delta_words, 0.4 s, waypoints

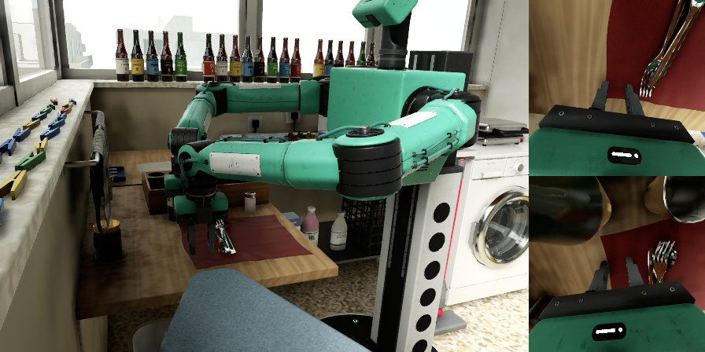R -187 419 998, 0 100 0, 95 0 33, 32. L -128 418 837, 0 100 1, 94 0 33, 30. Camera 450, 1 28 96, 100 -3 0

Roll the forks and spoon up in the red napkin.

R right 3 down 17 away 1 tipaway 0 L right 1 down 18 away 1 tipaway 0
